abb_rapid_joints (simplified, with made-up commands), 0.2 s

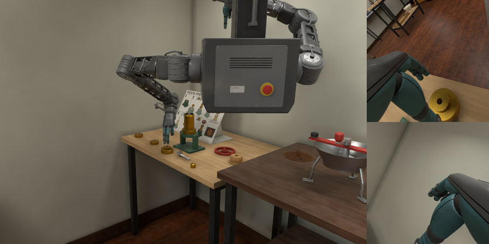R joints 125 16 -75 93 57 -102 80, 517 15 694, 52 1 -85, 84 -19 51, 96, tips 15 -12 123, 21 106 124, 4 106 125, -13 107 122. L joints 90 53 -123 95 -69 87 35, 388 329 79, 0 0 -100, 100 -1 0, 93, tips 15 7 125, 23 -101 125, 7 -100 126, -10 -40 66. Torso joints 407. Base. Camera -1128 221 564, 97 1 -25, 1 -100 0
T_ROB_R: MoveAbsJ [125.1,15.6,-74.6,93.5,56.8,-102.5,80.4], v10, fine, tool0;
T_ROB_R: g_MoveTo 96.0;
T_ROB_R: Set_thumb [15.0,-12.1,123.1];
T_ROB_R: Set_index [21.1,105.7,124.2];
T_ROB_R: Set_middle [4.0,106.3,125.3];
T_ROB_R: Set_ring [-12.5,106.7,121.6];
T_ROB_L: MoveAbsJ [90.5,53.1,-123.2,95.3,-68.9,86.6,34.7], v10, fine, tool0;
T_ROB_L: g_MoveTo 92.8;
T_ROB_L: Set_thumb [15.2,7.2,124.5];
T_ROB_L: Set_index [23.5,-101.1,125.4];
T_ROB_L: Set_middle [6.5,-100.2,125.6];
T_ROB_L: Set_ring [-10.0,-40.3,65.8];
Set_torso [407.0];
Set_base [0.0,0.0,0.0];

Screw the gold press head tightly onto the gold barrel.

T_ROB_R: Set_thumb [14.9,-12.0,123.1];
T_ROB_R: Set_index [21.1,105.6,124.3];
T_ROB_R: Set_ring [-12.6,106.7,121.6];
T_ROB_L: MoveAbsJ [89.6,52.6,-123.2,94.6,-69.2,85.9,34.4], v40, fine, tool0;
T_ROB_L: g_MoveTo 85.3;
T_ROB_L: Set_thumb [15.2,3.2,124.5];
T_ROB_L: Set_index [23.5,-96.1,125.4];
T_ROB_L: Set_middle [6.5,-96.2,125.6];
T_ROB_L: Set_ring [-10.0,-40.3,65.9];
Set_base [0.1,0.0,0.0];
